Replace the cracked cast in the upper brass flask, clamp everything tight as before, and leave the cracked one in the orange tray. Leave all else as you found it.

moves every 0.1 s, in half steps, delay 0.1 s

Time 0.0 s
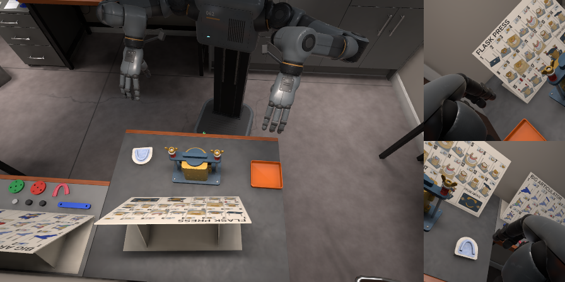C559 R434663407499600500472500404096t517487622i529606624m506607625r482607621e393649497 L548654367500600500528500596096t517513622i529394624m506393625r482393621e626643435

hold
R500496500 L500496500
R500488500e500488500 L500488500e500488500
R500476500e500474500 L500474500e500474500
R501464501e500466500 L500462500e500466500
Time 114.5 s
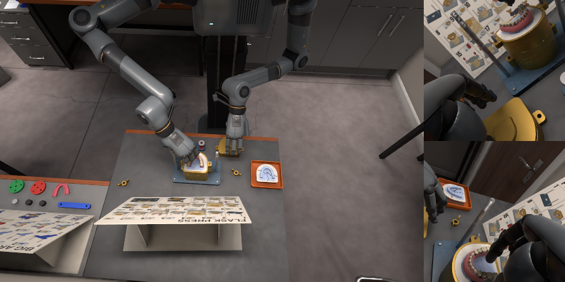C559 R478692350506600502577497436011t517528623i525565625m506544575r487540566e401617427 L519714378500600500506500600096t517511622i529397625m506395625r482395621e590676459

R500500500
hold
hold
L497508497t499502500i500497499m500498500r500498500
L497518494
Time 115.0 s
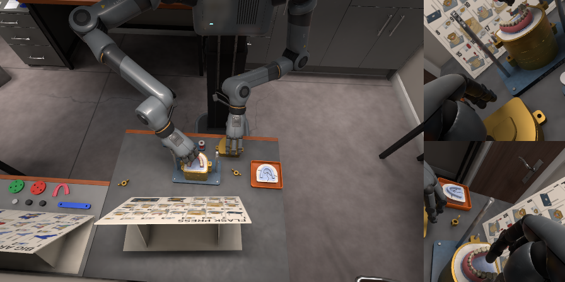C559 R478692349506600502577497436011t517528623i525565625m506544575r487540566e401617427 L519714378500600500506500600096t517511622i529397625m506395625r482395621e590676459

L497526494
L499530499
L500530500
L500524500i500499500
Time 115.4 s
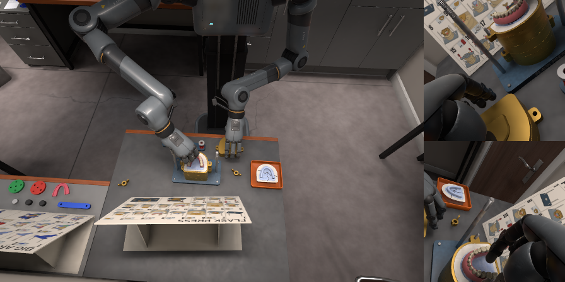C559 R478692349506600502577497436011t517528623i525565625m506544575r487540566e401617427 L518720377500600500506500600096t517513621i529395624m506393625r482393621e589676459

L500512500
hold
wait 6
Lt500495502i499505501m500502500r500502500
Lt500491502i499509501m500505499r500505500
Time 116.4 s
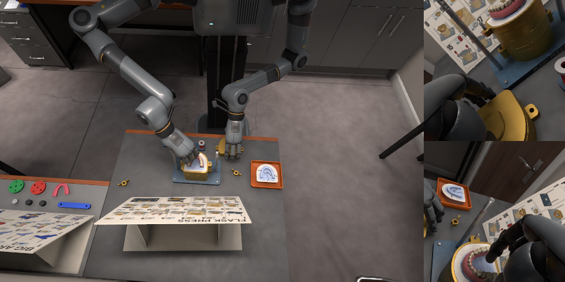C559 R478692349506600502577497436011t517528623i525565625m506544575r487540566e401617427 L518722377500600500506500600096t517513621i529394623m506393625r482393621e589676459

Lm500505500
Lt500495500i499506500m500505500r500504499
Lt500501500i499506500m500506500r500504500
Li500501500r500504500
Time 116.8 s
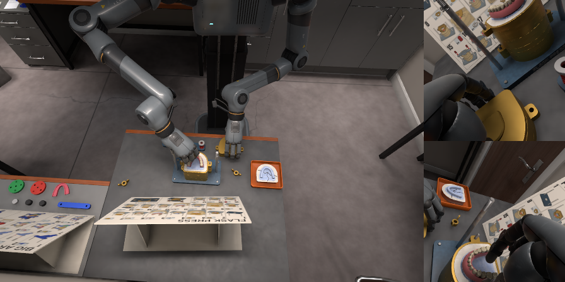C559 R478692349506600502577497436011t517528623i525565625m506544575r487540566e401617427 L518722377500600500506500600088t517506623i528403624m506399625r483399621e589676460

Lm500505500r500505500
Lm500506500r500504500
Lr500504500
Lt500495501i500504501m500501500r500501500
Lt500483502i499510501m500503500r500502500
Lt501472503i499515501m500506500r500503500
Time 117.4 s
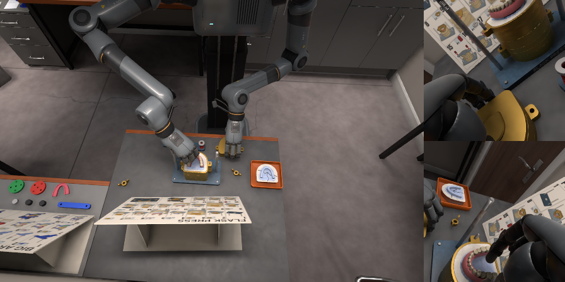C559 R478692349506600502577497436011t517528623i525565625m506544575r487540566e401617427 L518722377500600500506500600086t517507623i528404625m506404624r483404621e589676459

Lt501469502i499517501m500509500r500505500
Lt501470501i499518501m500510500
Lr500506501
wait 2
L501492501
L501486501
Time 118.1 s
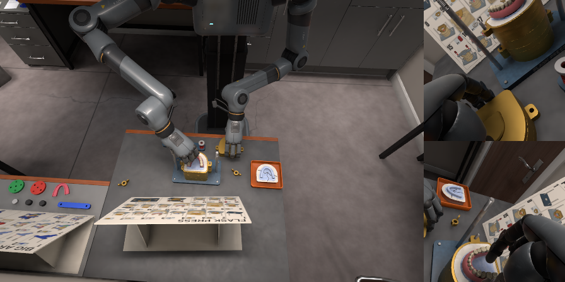C559 R478692349506600502577497436011t517528623i525565625m506544575r487540566e401617427 L518722377500600500506500600082t517504624i528406625m506405624r483404621e589676459

L500480500
L499476499
L497480500
L499482501
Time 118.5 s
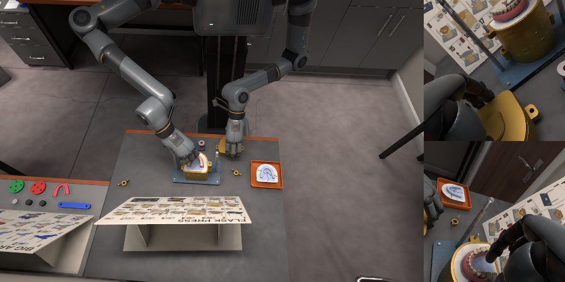C559 R478692349506600502577497436011t517528623i525565625m506544575r487540566e401617427 L519720377500600500506500600082t517504624i528406625m506405625r483404621e589676460

L499486501
hold
hold
R496500516500506500500 L499480501
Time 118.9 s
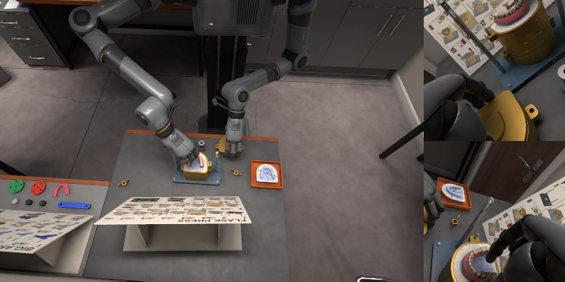C559 R478692349506600502577497436011t517528623i525565625m506544575r487540566e401617427 L518719377500600500506500600082t517504624i528406625m506405625r483404621e589676459

R490500535500514500500 L499464501
R478500561499522501500 L500442503
R472500583499530501500 L500426503e502498487
R469498597499536501500 L499410501
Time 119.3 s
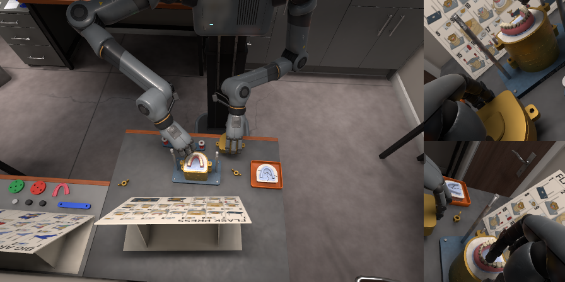C559 R474692361505600501566497425011t517528623i525565625m506544575r487540566e396616438 L518709377500600500506500600082t517504624i528406625m506405625r483404621e589676458

R469500603499540501500 L500402503
R466504603499542501500 L500402503500502500500
R461512594500546503500 L499402501
R455534563499552504500 L497402500500500500500e479496459
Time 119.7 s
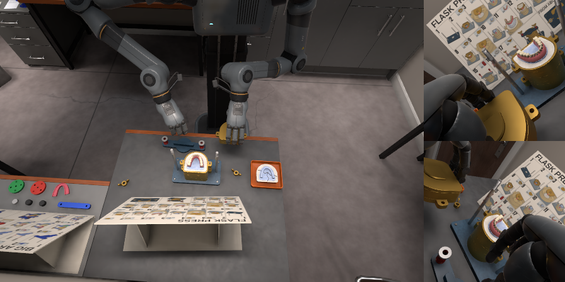C559 R468692380504600499544497410011t517528623i525565625m506544575r487540566e391613454 L519692377500600500507500600082t517504624i528406625m506405625r483404621e586676455

R449556528499556504500 L494402497e492488435
R448568489500552503500 L483408486e493476412
R457568467500544503500 L468418473e481468404
R469552466500532503500 L450440460e479458398
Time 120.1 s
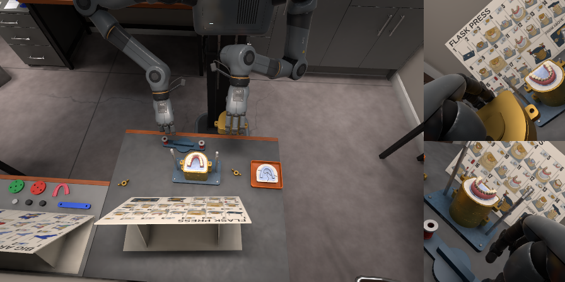C559 R457704383501600497507497400011t517528623i525565625m506544575r487540566e392620464 L516672375500600500507500600082t517504624i528406625m506405625r483404621e583673442

R478534477501520501500 L436462451e481446395
R489516491501510501500 L430478445e486438399
R497506500 L430488445e486432408
R501500501499500501500 L431492444e483428416
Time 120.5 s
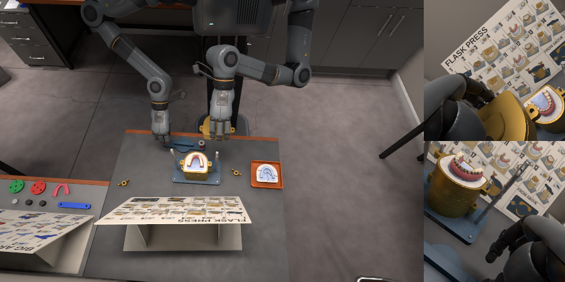C559 R453711379500600498493498400011t517528623i525565625m506544575r487540566e395630463 L502667364501600500507500600082t517504624i528406625m506405625r483404621e579662420

L433494445e480424428
L438506448e478432443
L447524457e481444457
R500498503 L468548473e492468477
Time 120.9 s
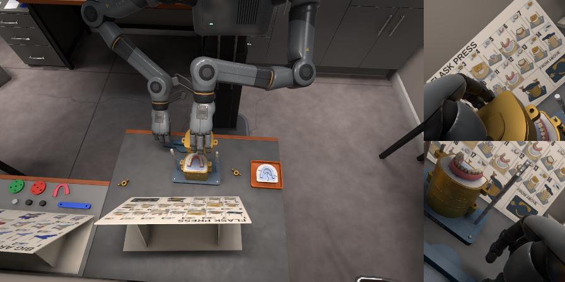C559 R453711378500600497494497400011t517528623i525565625m506544575r487540566e395631463 L488669353501600501507499600082t517504624i528406625m506405625r483404621e574646404

L486566486e500496497
L499574496e504516510
L503568500e504522516
L503550500e504516513
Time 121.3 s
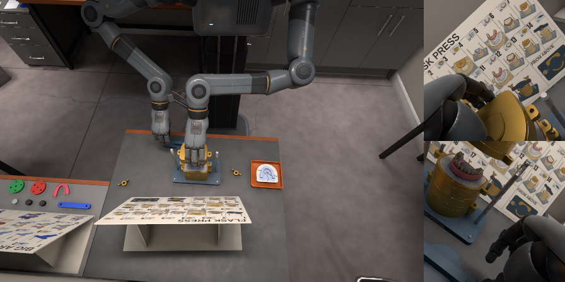C559 R453711379500600497494497400011t517528623i525565625m506544575r487540566e395631463 L484686350501600501507499600082t517504624i528406625m506405625r483404621e572645403

L501532501e501510507
L500512503e501504504
Le501500501
hold
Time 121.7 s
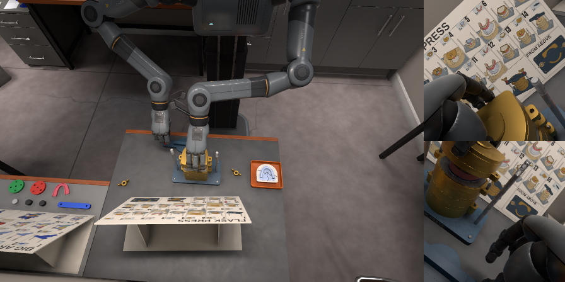C559 R453711378500600497494497400011t517528623i525565625m506544575r487540566e395630463 L484691349501600500507500600082t517504624i528406625m506405625r483404621e572646404

hold
hold
L501492501
R500498503 L503492503
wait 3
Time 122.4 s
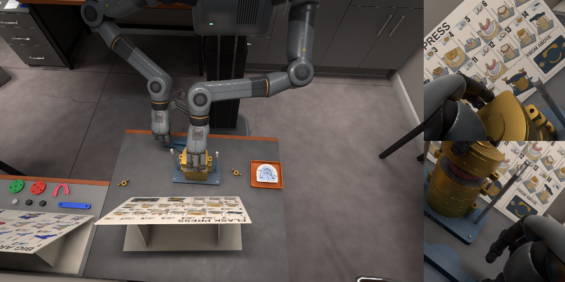C559 R453711379500600497494497400011t517528623i525565625m506544575r487540566e395630464 L485691350500600500507500600082t517504624i528406625m506405625r483404621e573647405

L500494500
L499498499
L499502499499498501500
L499502499
L500502500
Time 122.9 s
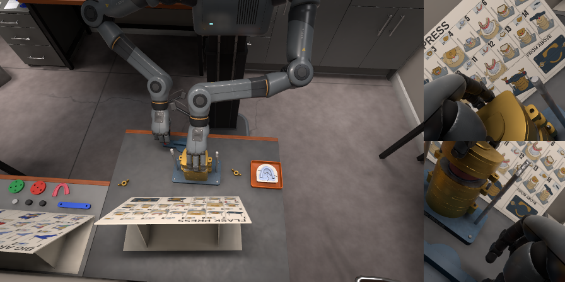C559 R453711379500600497494497400011t517528623i525565625m506544575r487540566e395630464 L485692349500600500506500600082t517504624i528406625m506405625r483404621e572647405

L500502503t501471501i499517501r500504500
L500504503
L501504501
L501502501
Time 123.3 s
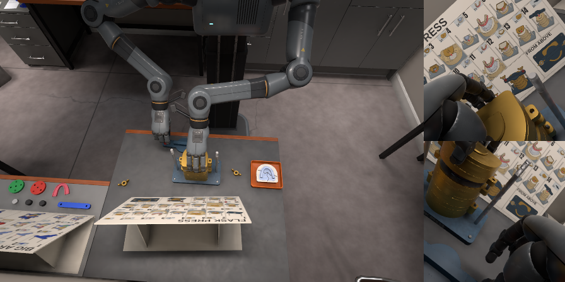C559 R453711379500600497494497400011t517528623i525565625m506544575r487540566e395630464 L484695349500600500506500600082t517504624i528406625m506405625r483404621e572647405

L501502501
L500504503
L500504503i499517500r500505501
L500502503
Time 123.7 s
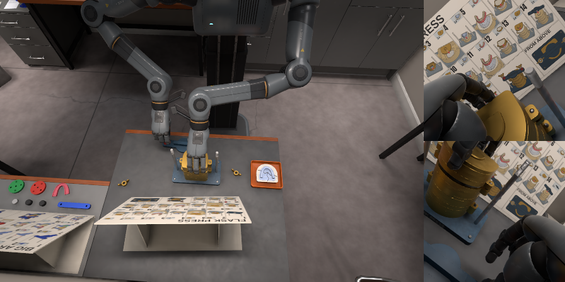C559 R453711379500600497494497400011t517528623i525565625m506544575r487540566e395630464 L485697349500600500506500600082t517504624i528406625m506405625r483404621e572648406

L501500501
L501498501
Li499517501r499504500
R501498501
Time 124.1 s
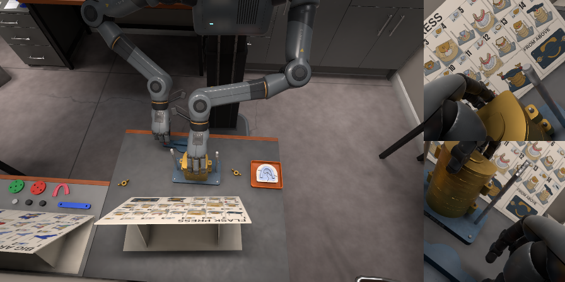C559 R453710379500600497494497400011t517528623i525565625m506544575r487540566e395630464 L484698349500600500506500600082t517504624i528406625m506405625r483404621e572649406

hold
L501504501t500480502i500512501m500507500r500503500
L501502501t500494501i500503500m500502500r500501500
Lt500501500i500499500m500499500r500499500
L501500501i500499500m500499500r500499500
L501498501t500502500i500499500m500498500r500498500
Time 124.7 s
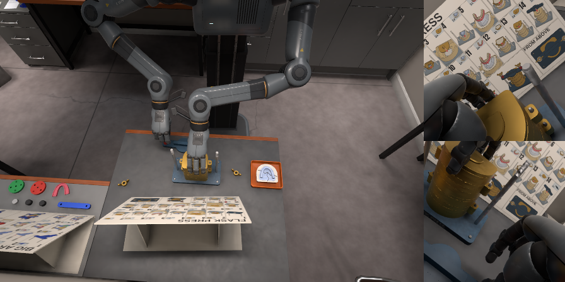C559 R453710379500600497494497400011t517528623i525565625m506544575r487540566e395630464 L484698349500600500506500600085t517506624i528404624m506404625r483404621e572649406

Li500498500m500498500r500497500
L500496500t500505499i501493500m500492500r499494500
L500490500t500506498i501491499m500491500r499492500
L500480500
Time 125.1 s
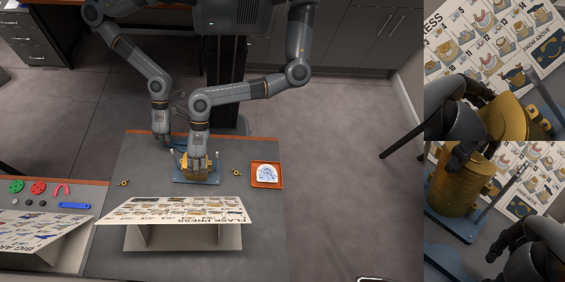C559 R453710379500600497494497400011t517528623i525565625m506544575r487540566e395630464 L484697349500600500506500600096t516511623i529396624m506396625r482397621e572648406

L500470500t500502499e504488490
L500462500
L501466501r500499500
L501476501
